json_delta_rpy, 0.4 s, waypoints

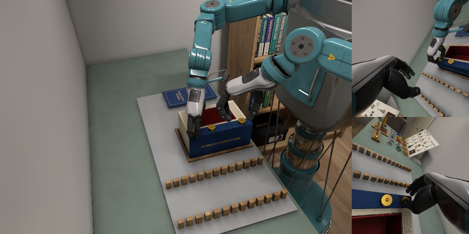R 534 56 135, 1 1 -100, 56 83 1, 21, tips 17 36 121, 24 71 126, 7 73 125. L 483 229 311, 0 0 -100, -90 43 0, 35, tips 16 -22 124, 24 -72 126, 7 -72 125. Base. Camera 756 698 748, -18 -75 -64, -96 28 -5

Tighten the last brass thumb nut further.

{"right": {"position": {"x": -1.1, "y": -4.7, "z": -8.6}, "rotation": {"roll": -0.6, "pitch": 0.3, "yaw": 1.0}, "grip": 0.42, "thumb": {"thumb_x": -2.2, "thumb_y": -16.7, "thumb_z": 3.7}, "index": {"index_x": 0.0, "index_y": 0.6, "index_z": 0.1}, "middle": {"middle_x": 0.0, "middle_y": 0.1, "middle_z": -0.2}}, "left": {"position": {"x": 0.7, "y": -1.0, "z": -0.1}, "rotation": {"roll": 0.0, "pitch": 0.4, "yaw": -0.3}, "thumb": {"thumb_x": -0.2, "thumb_y": 0.2, "thumb_z": 0.0}, "index": {"index_x": 0.0, "index_y": 0.1, "index_z": 0.0}, "middle": {"middle_x": 0.0, "middle_y": -0.1, "middle_z": 0.0}}, "base": {"forward": -0.3, "left": 0.4, "turn_left": 0.0}}
